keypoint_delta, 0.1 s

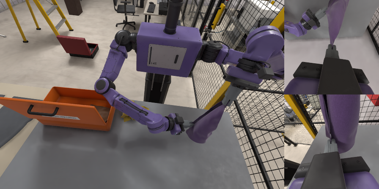R 278 618 301, 93 34 16, 17 0 -99, 2. L 329 376 277, -21 88 -42, 90 0 -44, 2. Base. Camera 1657, 4 78 62, 100 -4 0

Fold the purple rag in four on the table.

R500500500501500496499500504 L500500500496500502504500498
